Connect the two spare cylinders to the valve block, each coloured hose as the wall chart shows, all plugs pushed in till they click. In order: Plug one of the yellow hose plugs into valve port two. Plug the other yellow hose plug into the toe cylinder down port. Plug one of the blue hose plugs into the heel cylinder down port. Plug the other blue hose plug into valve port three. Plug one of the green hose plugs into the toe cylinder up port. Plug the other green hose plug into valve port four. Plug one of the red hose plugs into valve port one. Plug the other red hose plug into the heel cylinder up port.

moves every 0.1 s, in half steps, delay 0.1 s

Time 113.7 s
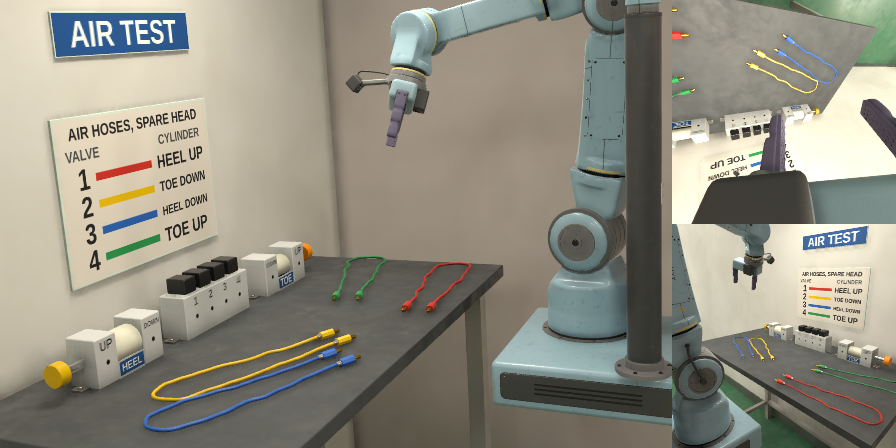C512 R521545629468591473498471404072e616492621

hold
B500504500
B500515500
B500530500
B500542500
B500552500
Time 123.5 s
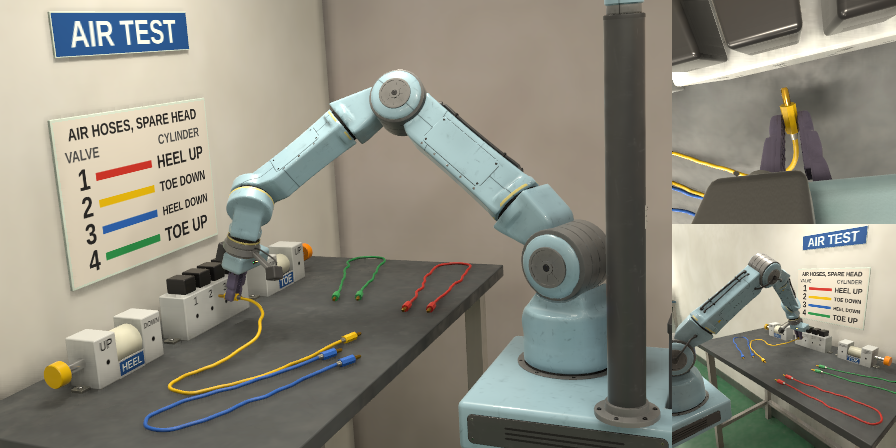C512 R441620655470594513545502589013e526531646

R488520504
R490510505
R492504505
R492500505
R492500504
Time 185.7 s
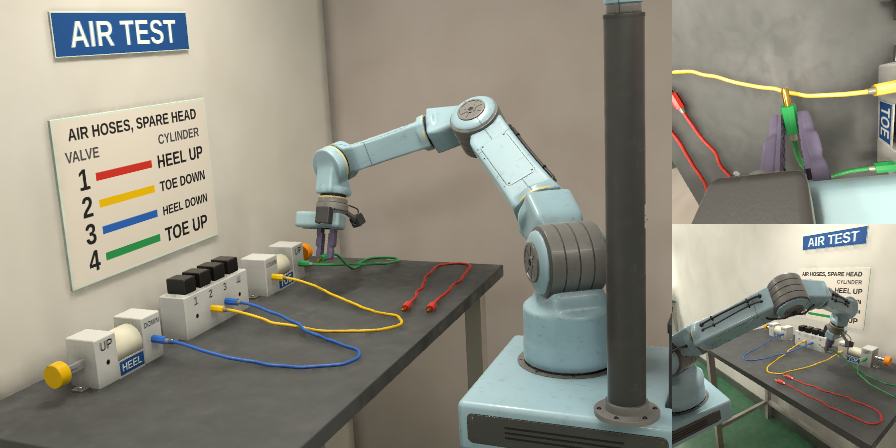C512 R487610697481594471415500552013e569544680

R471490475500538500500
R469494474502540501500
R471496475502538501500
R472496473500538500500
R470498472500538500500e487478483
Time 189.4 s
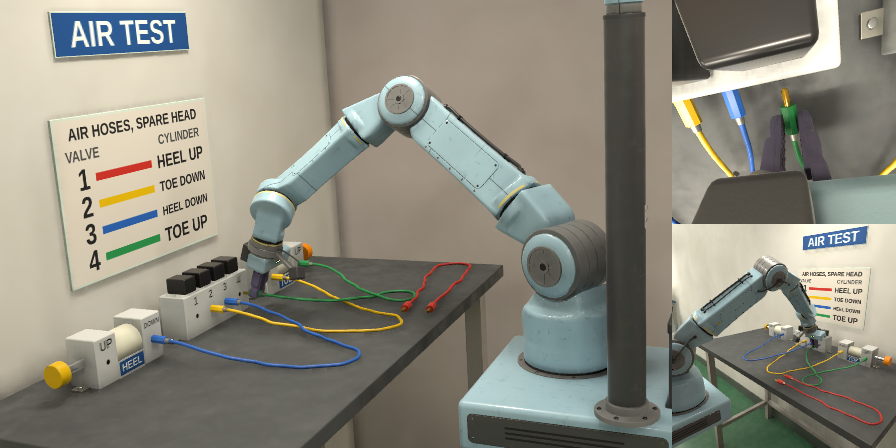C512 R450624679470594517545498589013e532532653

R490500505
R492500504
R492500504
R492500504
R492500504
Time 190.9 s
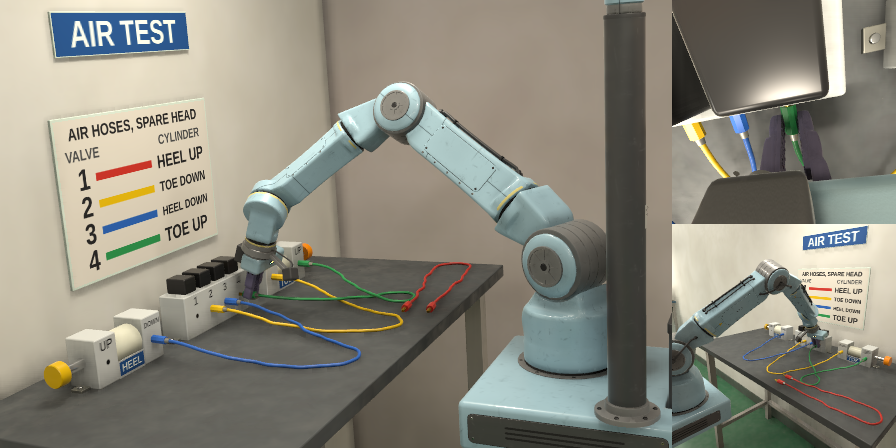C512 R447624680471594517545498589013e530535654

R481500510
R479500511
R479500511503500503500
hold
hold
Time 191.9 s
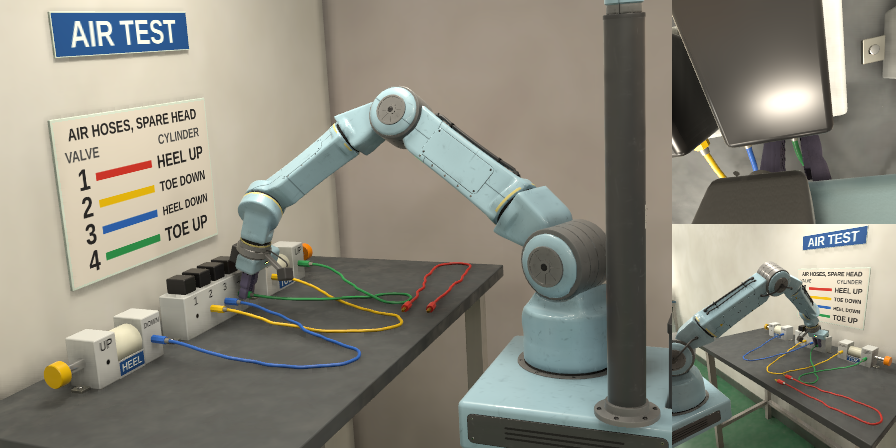C512 R445624681470594518545497589013e529536653

hold
R502498501500500500514
R500498500
R498498499
R497500497
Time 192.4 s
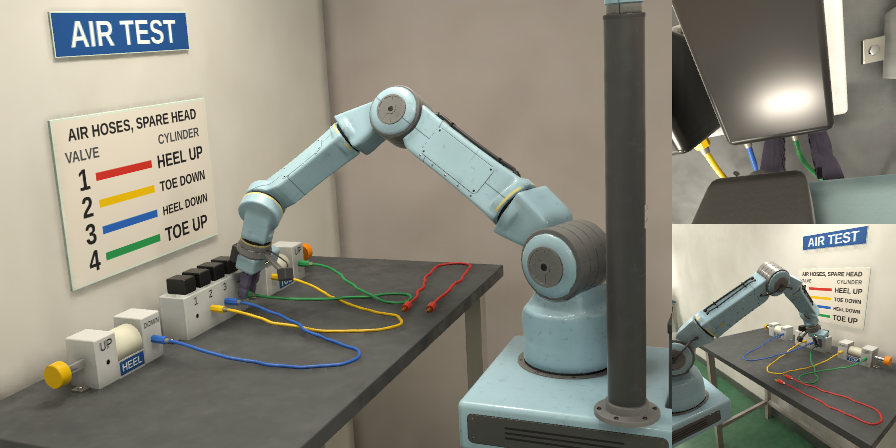C512 R445623681470594518545497589027e529536653

hold
hold
hold
R503486497
R508468495500498500500
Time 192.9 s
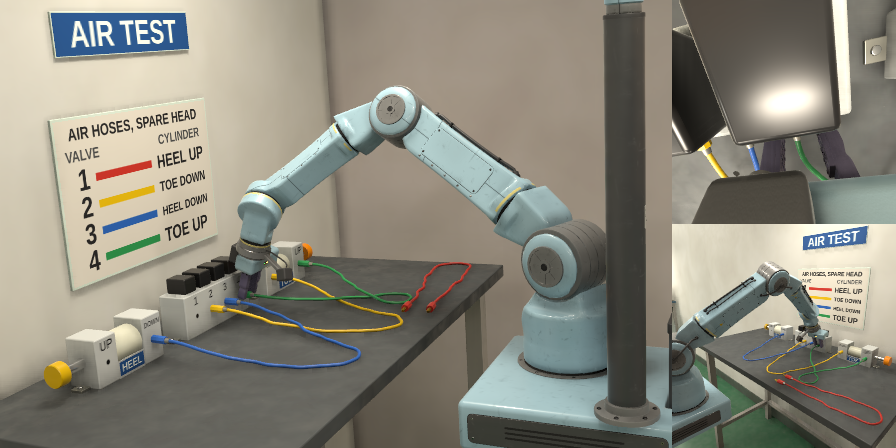C512 R445623681470594518545497589027e529535653

R522452493500486500500
R537446492500474500500
R556458493498468499500
R569474491498464499500e578472531
R577488494498462499500
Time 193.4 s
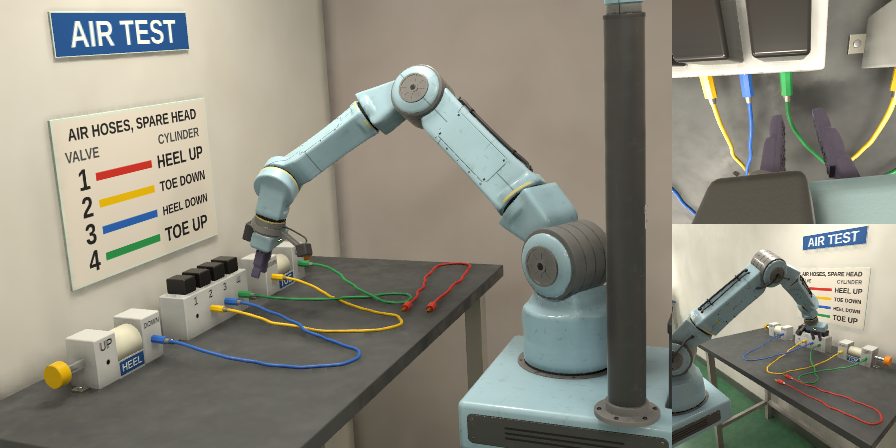C512 R457611678467594510524497597027e544526656

R580494495498462499500
R579498495498462499500
R580500495498460499500
R579500495498462499500
R582500496499462497500
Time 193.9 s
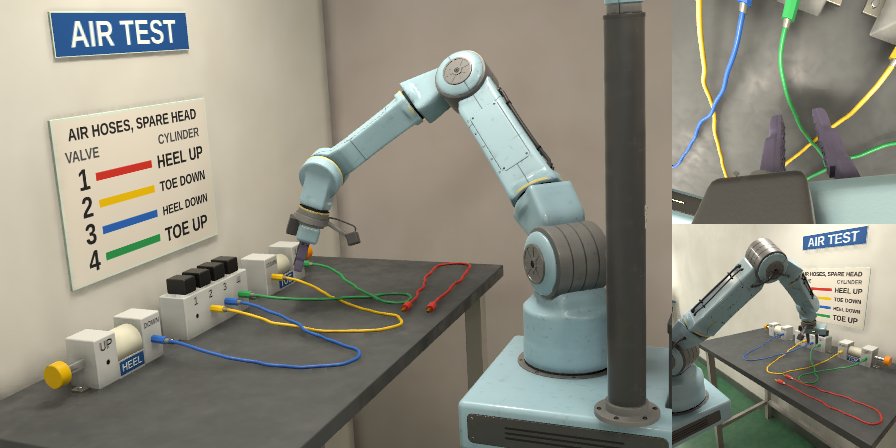C512 R476611677466594499491498600027e561523662

R582500496499462497500
R579500495498464499500e577508522
R580500495498462499500e580510521
R582500496498462499500e577510515
R580502495499462497500e572510512
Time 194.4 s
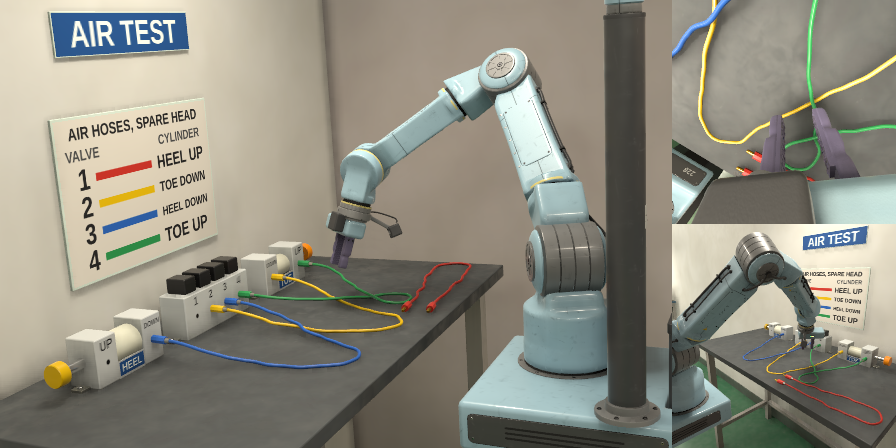C512 R500610675470594486454499589027e586524668

R580500495501462498500
R580500497501462498500
R580500497498464499500
R580504495498464499500
R580508495499462497500
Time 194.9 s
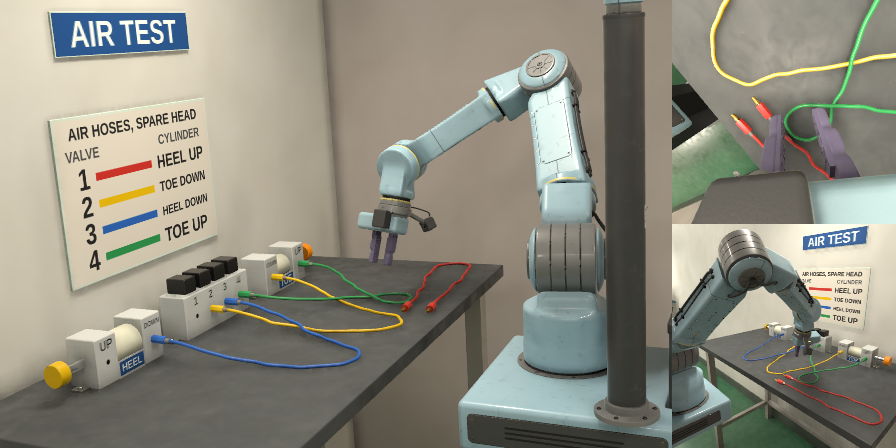C512 R522610674477595477426499567027e604526668

R578516497499462497500
R575522498501462498500
R569524498501466498500e546518502
R556524497500472500500e538518501
R539520499500480500500e523512500
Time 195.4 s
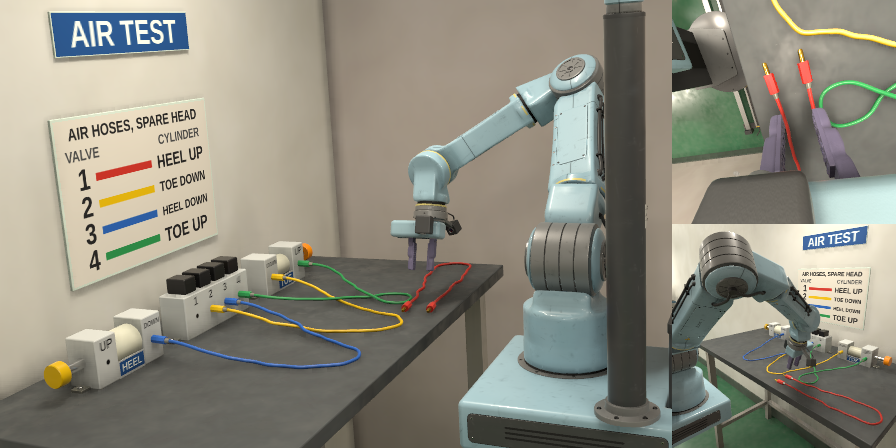C512 R540615673486595472409500542027e615529668

R524512498501488498500
R511504500501494498500
hold
hold
hold
R496508492
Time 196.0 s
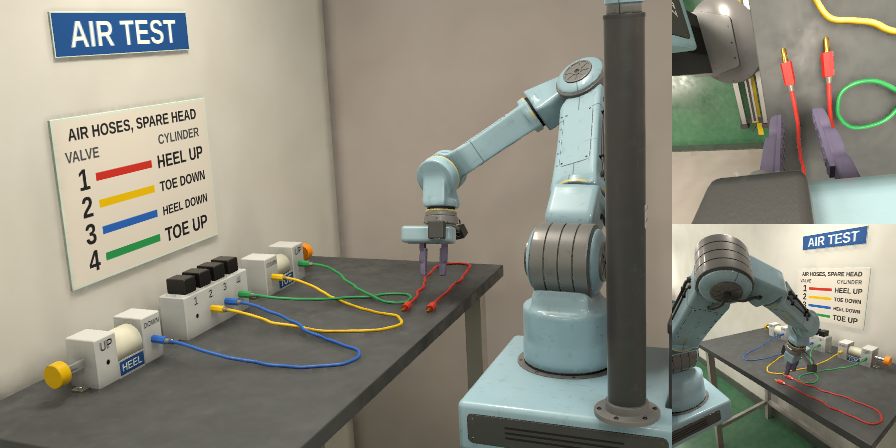C512 R545617673489595471406500535027e619530667

R494516483
R491524473498498499500
R491532467
R490536469500498500500
R491536471
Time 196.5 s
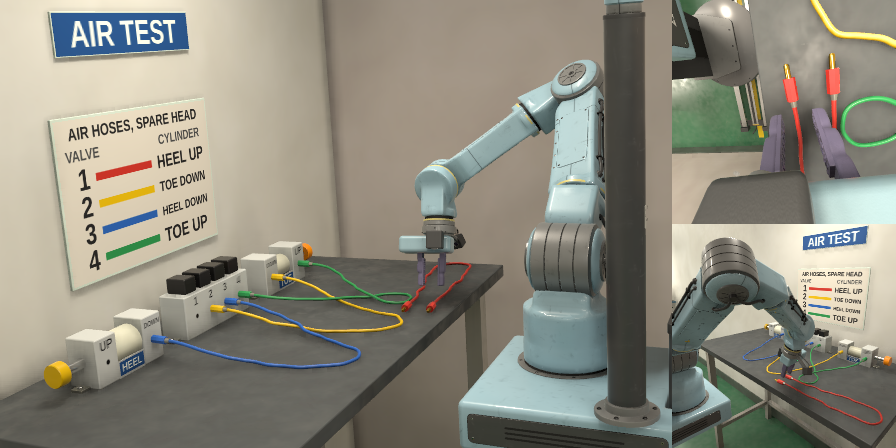C512 R543624667490595470406501534027e615532670

R495536483
R498530493
R501522498
R500514500500500500473
R497506501
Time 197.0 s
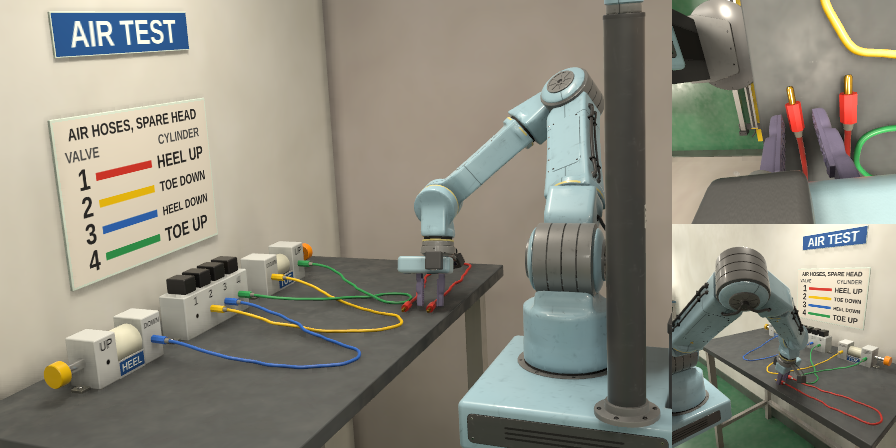C512 R542631664490595470406500533027e612536674

R495500502
hold
hold
R500500500
hold
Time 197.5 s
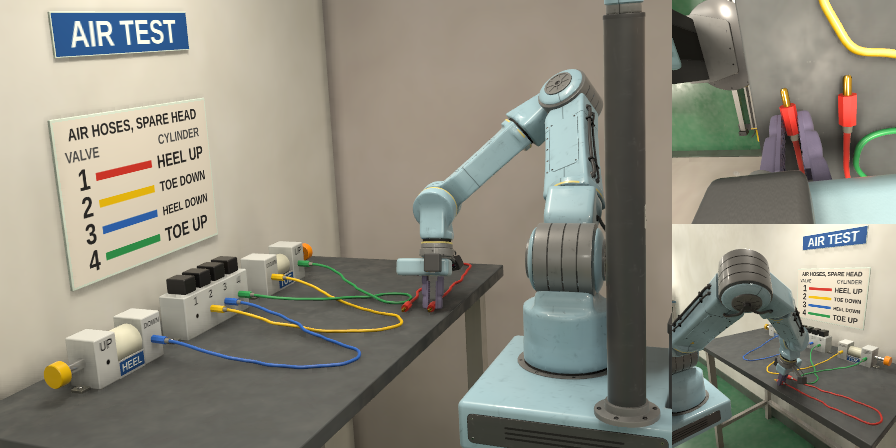C512 R541632664490595470406501533013e612536674

hold
R496486499500502500500
R490468498500506500500
R482446498500518500500e508472477
R472430494500530500500
R460422492500536500500
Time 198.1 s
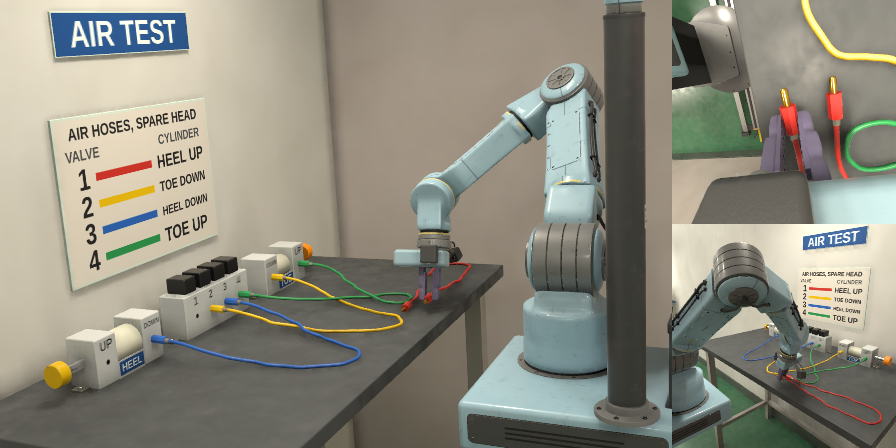C512 R538623664487595471409500542013e613529669

R448424490500538500500
R436438487498538499500
R424454485498538499500
R413472483500538500500
R409488482500538500500
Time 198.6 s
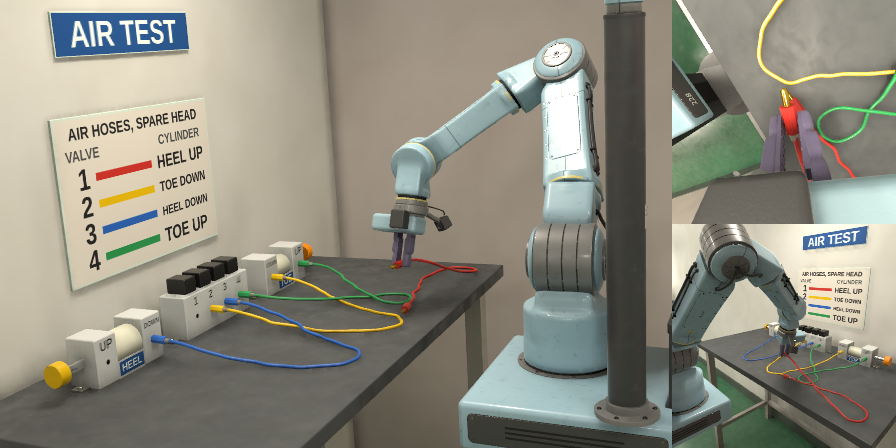C512 R522607661479595477430501571013e601518661

R409498482500538500500
R409502482500538500500
R408502479500538500500e414490486
R407502481500538500500
R411502482500538500500
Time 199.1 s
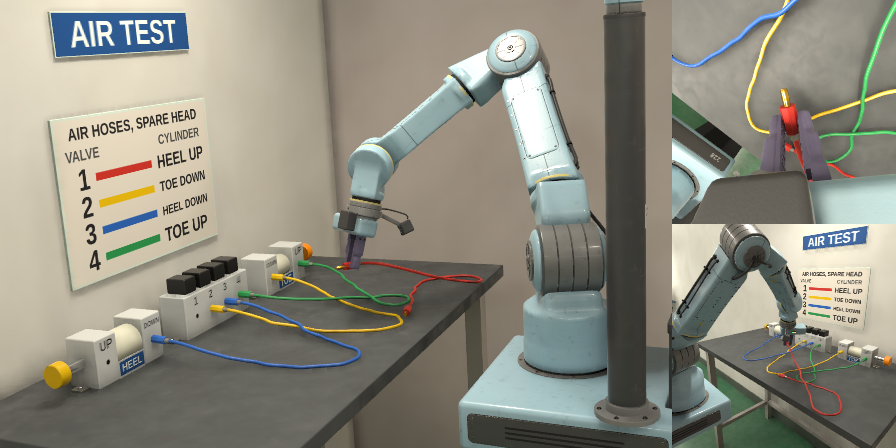C512 R496606655472595485459502591013e577515658

R409502482502538501500
R407502481502538501500
R409504482500538500500
R407502481500538500500
R409504482500538500500
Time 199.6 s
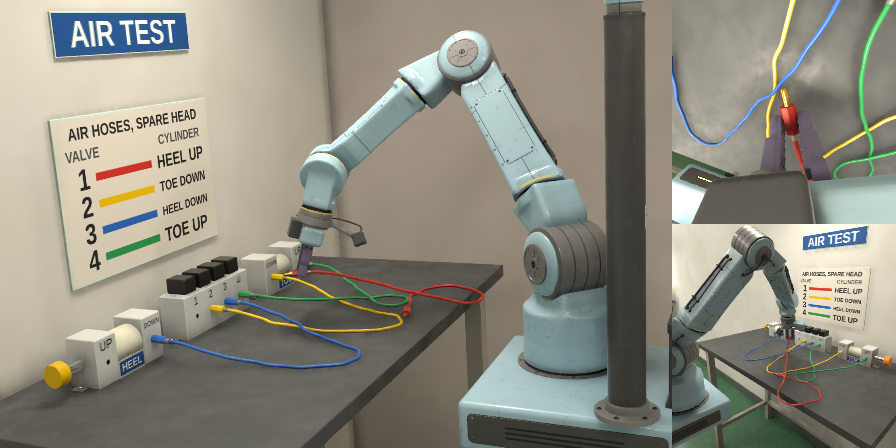C512 R471607650469595495494503600013e553515649

R411504482500538500500
R410506484500538500500
R412508485500538500500e424528468
R418512485499536502500
R428514488501530503500
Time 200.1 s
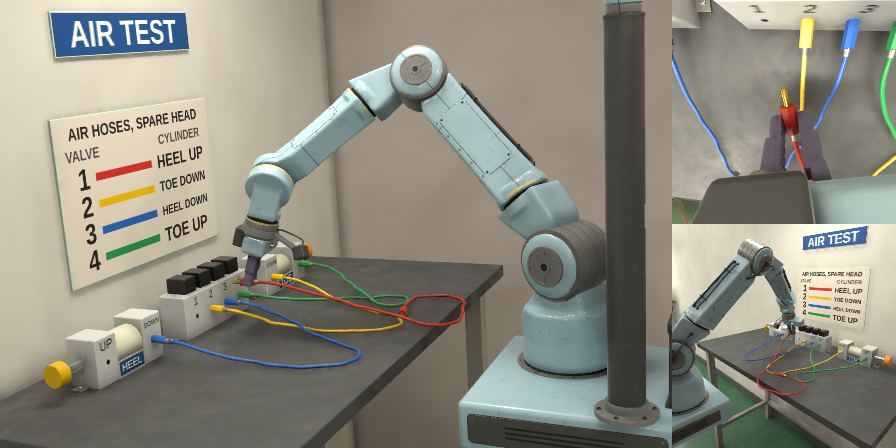C512 R447609646469595506529503596013e532522639

R443512492502524501500
R462508494500518500500
R477506498500510500500
R490502498
R496500499500502500500
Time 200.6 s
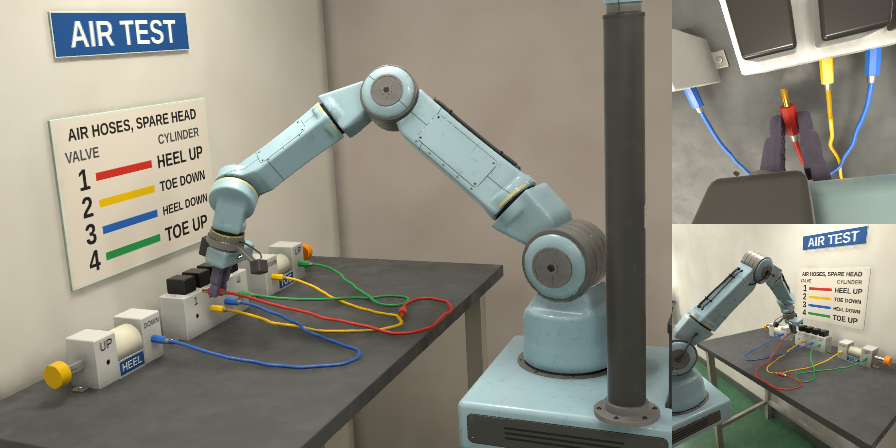C512 R435612644471595511545503589013e523526635

hold
hold
hold
hold
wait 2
R500512500
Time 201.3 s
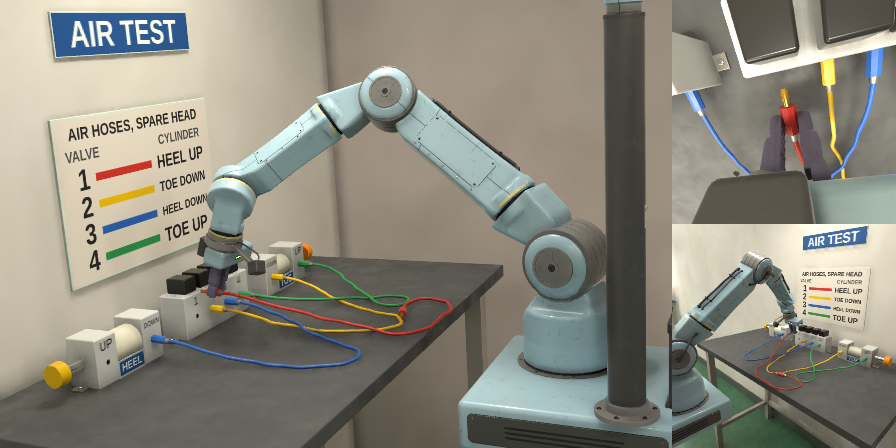C512 R435611644471595512545503589013e523526635

R500526500
R497542501
R497546501
R495542502
R492530504
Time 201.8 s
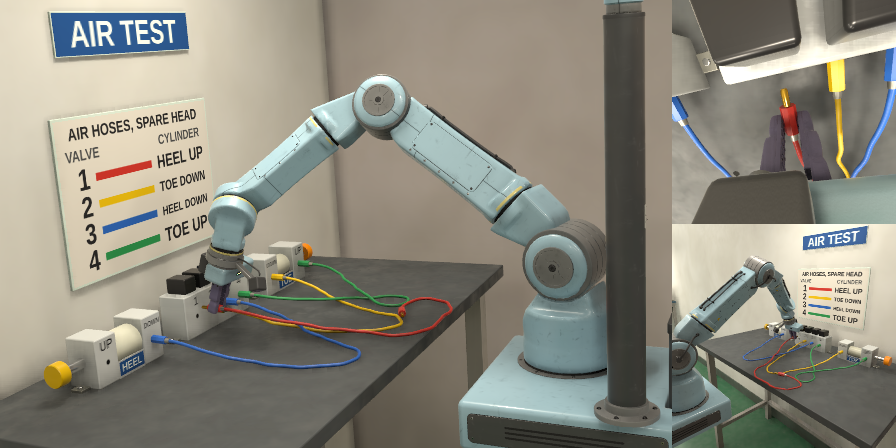C512 R435621644471595511545503589013e519531635

R492518504
R492508505
R492502505
R492500505
R492500504
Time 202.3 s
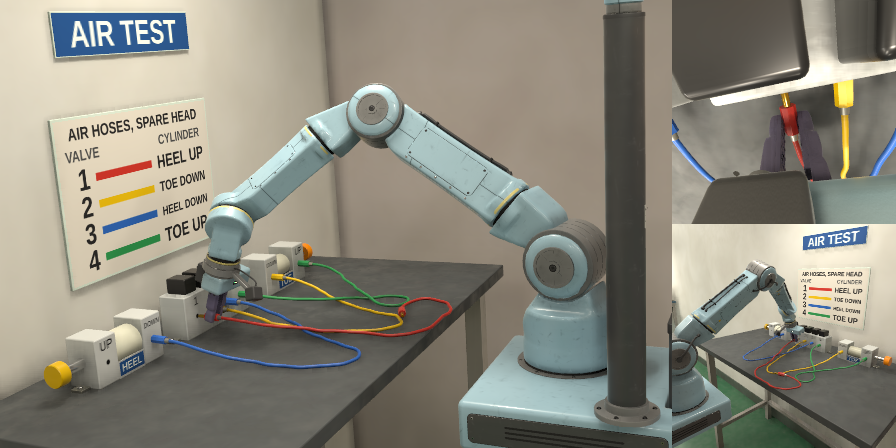C512 R432624646471595512545503589013e517533636

R492500504
R492500504
R492498504
hold
hold
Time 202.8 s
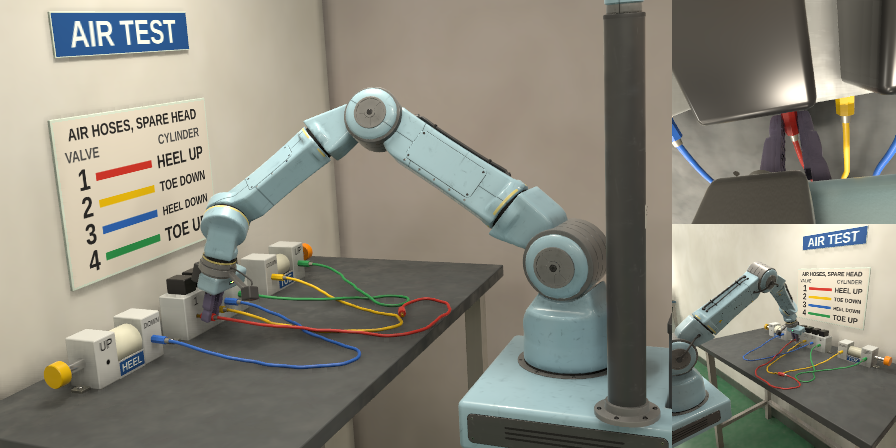C512 R431624646471595511545503589013e516535636

hold
R490500505
R485500507
R481500510
R481500510
R479500511
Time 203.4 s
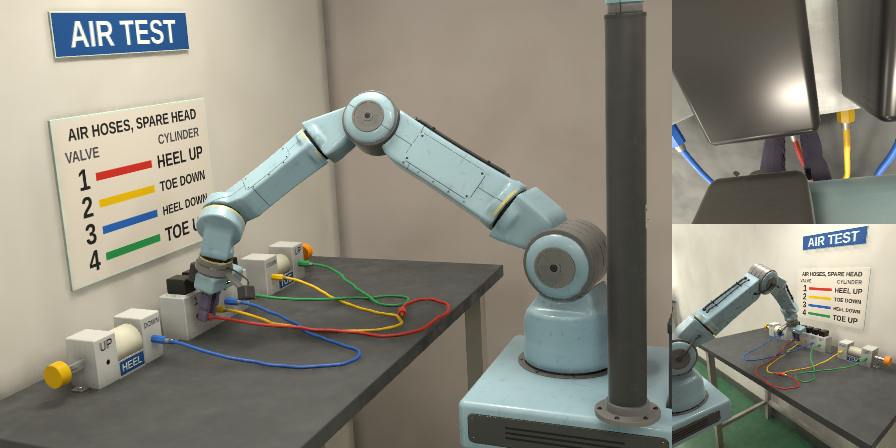C512 R429624647472595511546503589013e515537637

R479500511
hold
hold
R489500507
R495500502
R499500502
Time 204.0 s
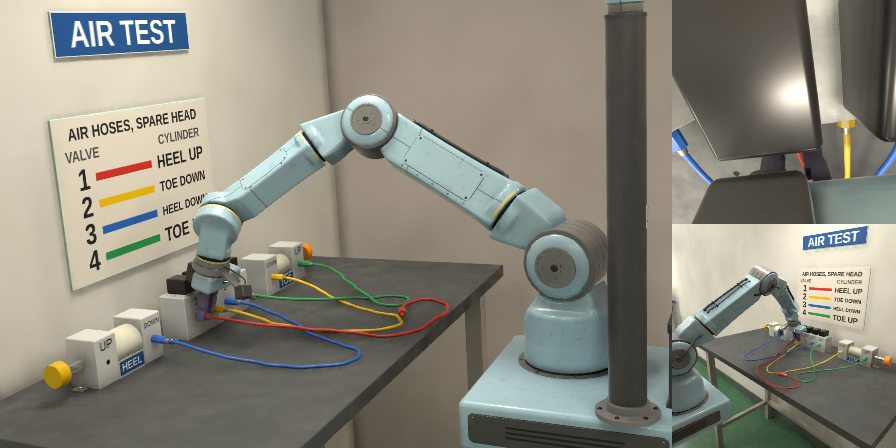C512 R428624648472595511546503589013e514537637

R502500501
R503498499
R503498499500500500500
hold
hold
R502498501500500500514
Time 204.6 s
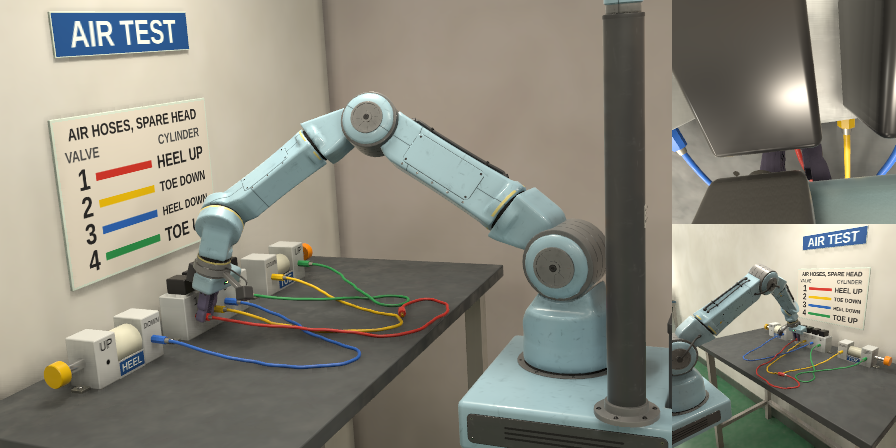C512 R428624648471595511545503589013e515537637

R500498500
R498498499
R497500497
R498500495
hold
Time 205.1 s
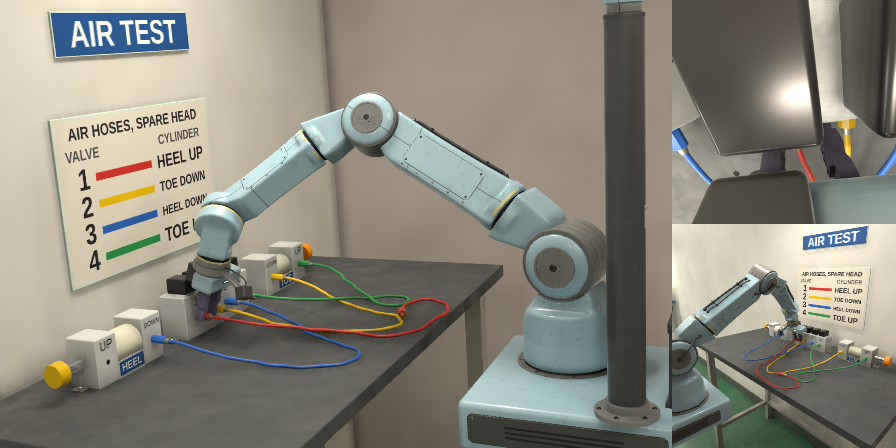C512 R428624647471595511545503589027e515537637

hold
hold
R503486499
R508470496500498500500e516484504
R521454495500488500500
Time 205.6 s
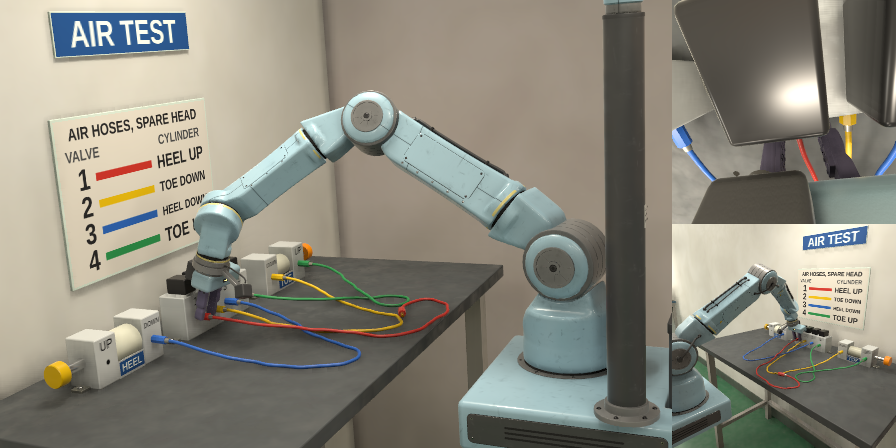C512 R429620646470595511544503590027e516535636

R533452497500476500500
R546456502500466500500
R557472506501462498500
R562488510501462498500
R566494511500462500500
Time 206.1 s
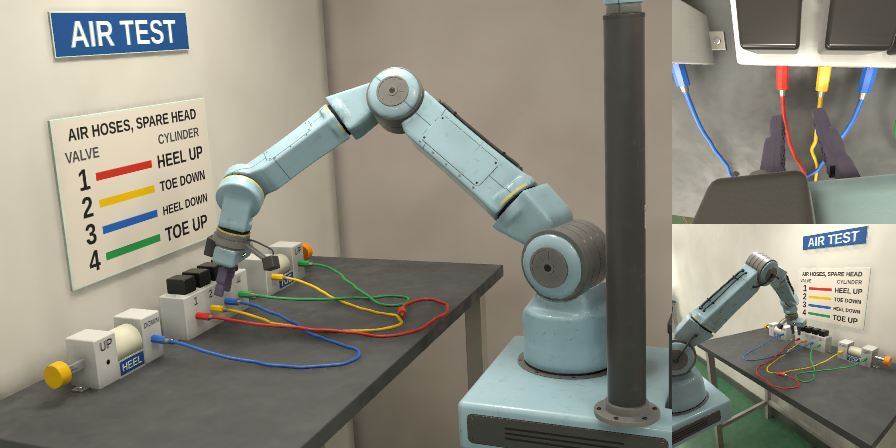C512 R441611647469595503516502599027e530526643

R567498514500462500500
R569500515500462500500
R568500512500464500500
R568500512500462500500e563498544
R567500514500462500500
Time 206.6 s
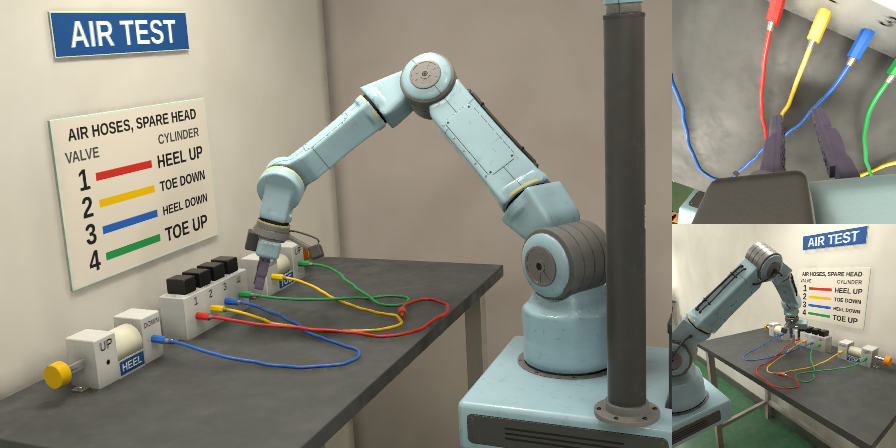C512 R460611650469595493481502598027e546523654

R567500514500462500500
R568500512500462500500
R567500514498464499500
R569500515498462499500
R568500512500462500500
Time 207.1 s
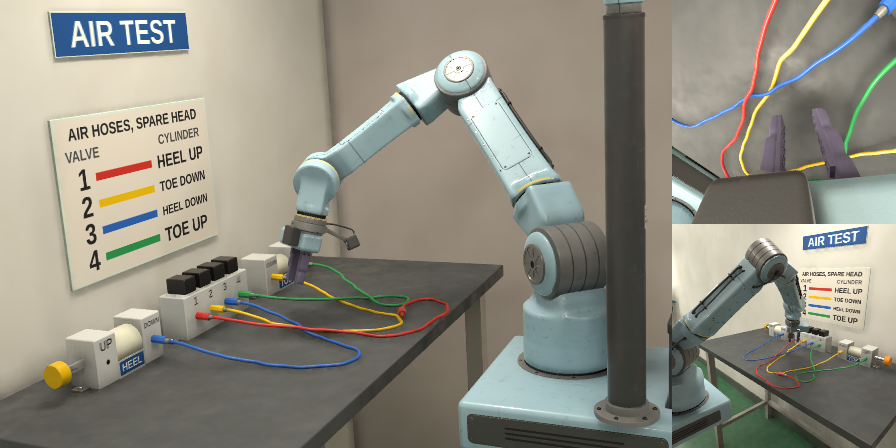C512 R478611654474595482448502585027e563523663

R568500512500462500500
R569500515500462500500
R569500515500464500500
R567502514501464498500e556512521
R569502515500462500500
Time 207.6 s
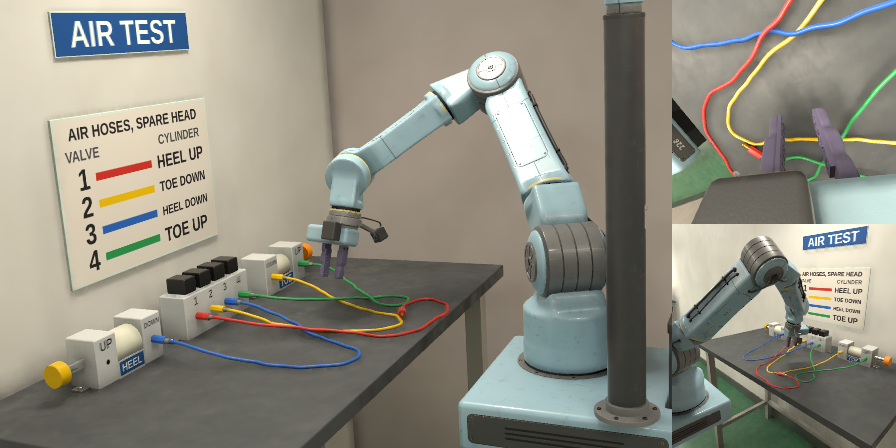C512 R497611658481595475422501562027e579525669

R569502515500462500500
R567506514500462500500
R565512513500462500500
R567518514498462499500
R565520513500464500500
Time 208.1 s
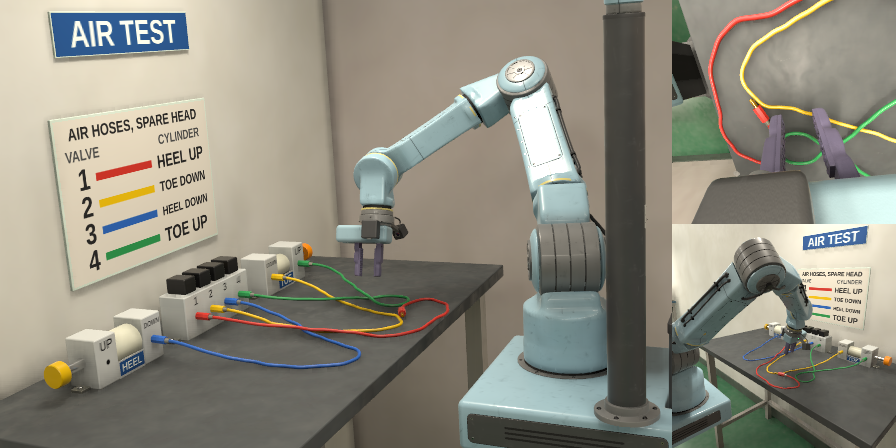C512 R515613661490595470405500531027e593529672

R557524512500466500500
R548522509500472500500
R531516507500480500500
R521510506500488500500
R510506502
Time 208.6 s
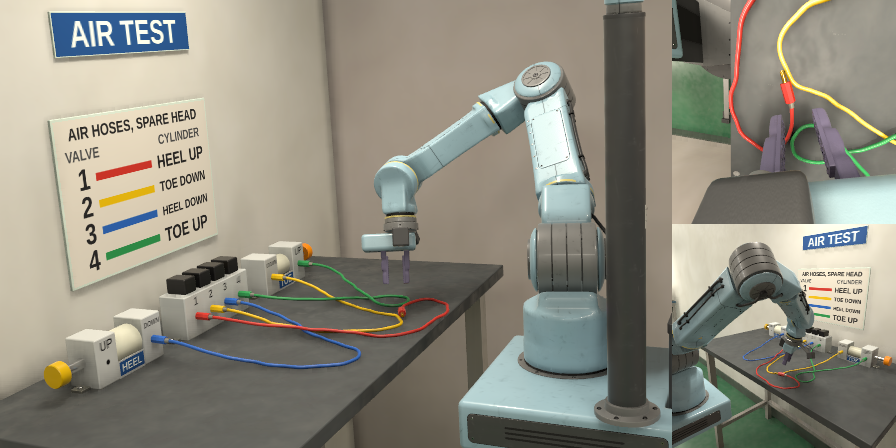C512 R526618664497595469400499509027e599531673

R502502501501498498500
R500500500
R500500500500500500500
R501500498500500500493
R498508493
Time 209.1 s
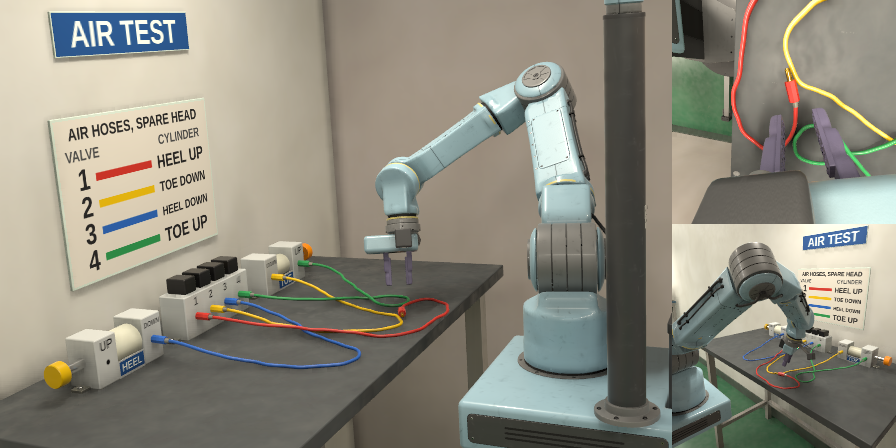C512 R527618664498595469400500507024e599531673

R498518489500498500500e496514511
R499530485500494500500
R497540484500494500500
R498540489500496500500
R499532496
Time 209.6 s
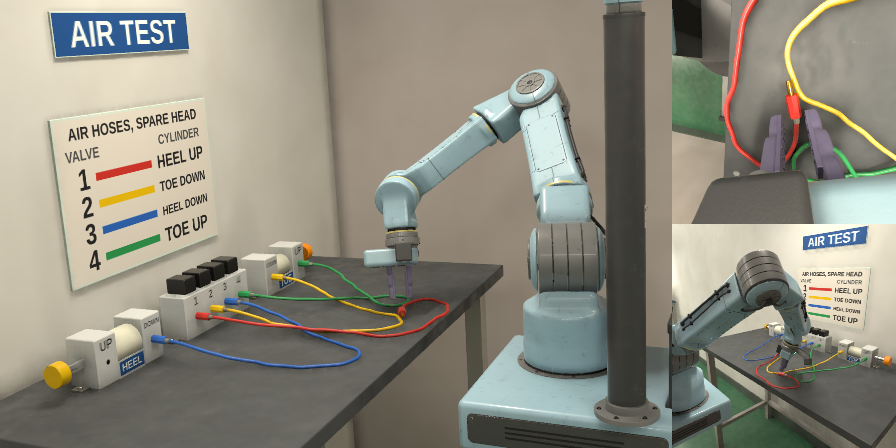C512 R527627660499595469400500504020e596536677

R500520500
R502514501
R506506500
R511502498
R513504498
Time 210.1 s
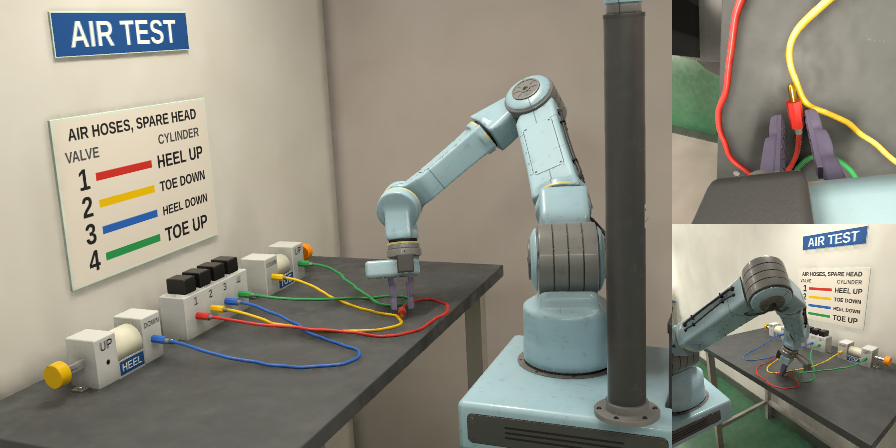C512 R528630660499595469400500504020e596537678

R513506500
R508508501
R506510502
R504510501
hold
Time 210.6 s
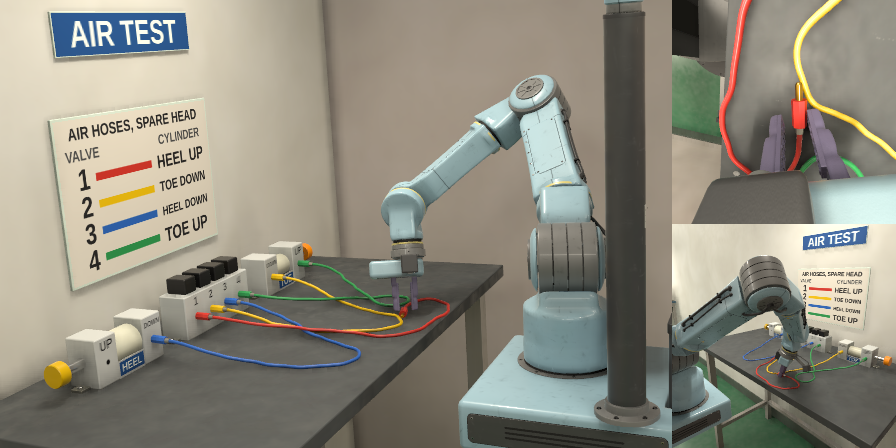C512 R529630660498595469400499504022e598538678

R504508499
hold
hold
R501508498499498497478
R497508497
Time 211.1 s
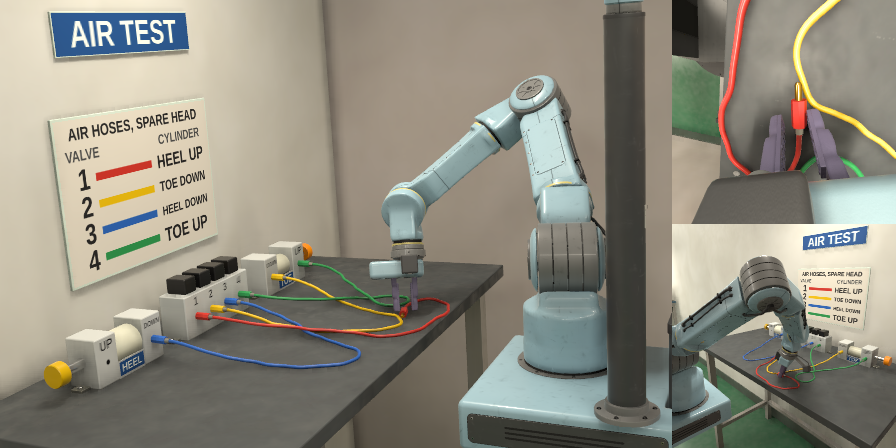C512 R528631660498595468400499503021e598538678

R499508497501500496500
R503510497501500496500
hold
hold
R502502501
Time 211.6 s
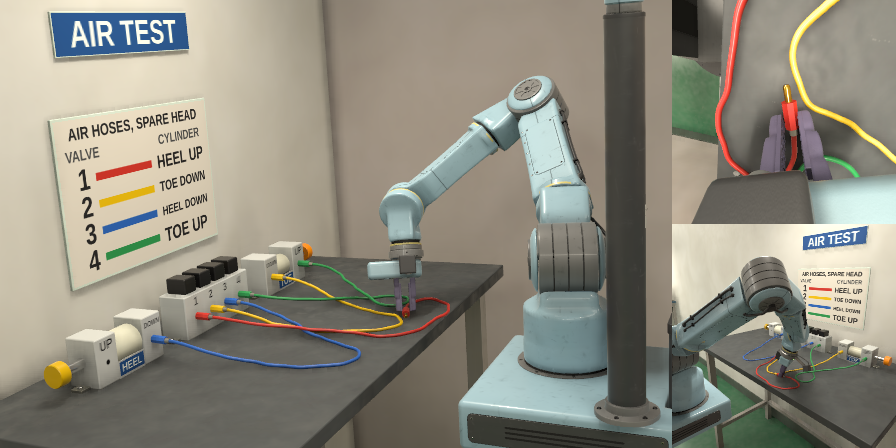C512 R528631660498595469400499503013e597538678

R499494502
R497494508
R500496513
R502500518
R504502518
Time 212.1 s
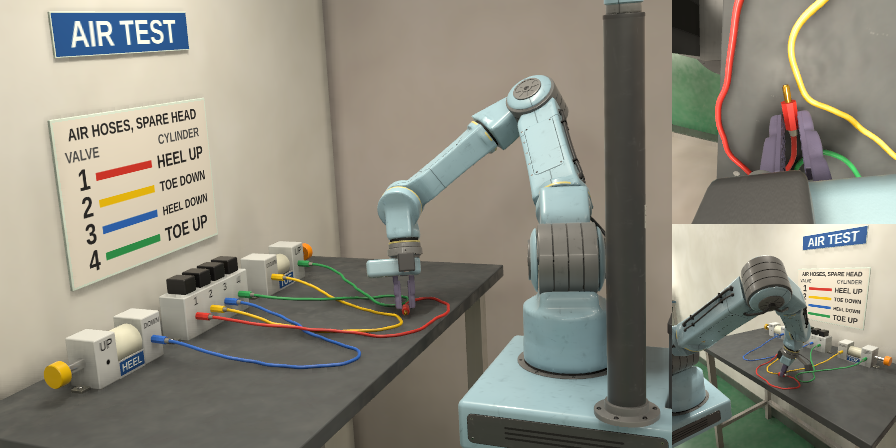C512 R528630662499595468400500503013e597538678

R503504516
R502504513500500500510
R499502508500500500507
hold
hold
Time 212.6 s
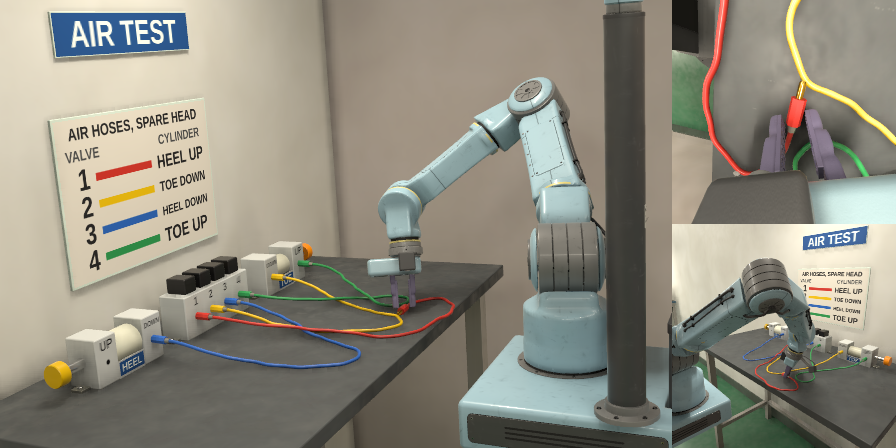C512 R528630665499595468400500503020e597539679

hold
R503504499
R504508499
R504508499
R504506499
